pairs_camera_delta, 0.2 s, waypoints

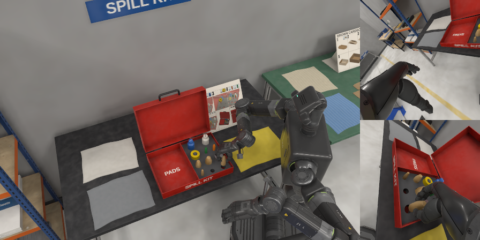R 250 226 1695, 4 69 73, -97 -16 20, 20, tips 16 28 124, 24 62 125, 6 64 125, -10 43 56, -22 41 51. L 242 394 1205, 5 70 71, 98 10 -17, 96, tips 15 12 123, 21 -106 124, 4 -106 125, -13 -107 122, -28 -104 102. Base. Camera 1484, -5 -70 -71

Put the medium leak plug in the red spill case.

R: position x=+1 y=+5 z=+4 grip=-14 thumb thumb_x=+0 thumb_y=+14 thumb_z=-3 index index_x=-2 index_y=-6 index_z=-2 middle middle_x=+0 middle_y=-9 middle_z=-4 ring ring_x=+0 ring_y=+0 ring_z=+0 little little_x=+1 little_y=-1 little_z=+1 | L: position x=+0 y=-1 z=+0 rotation rx=-0.1 ry=+0.0 rz=+0.0 | base forward=+0 left=+0 turn_left=+0.0
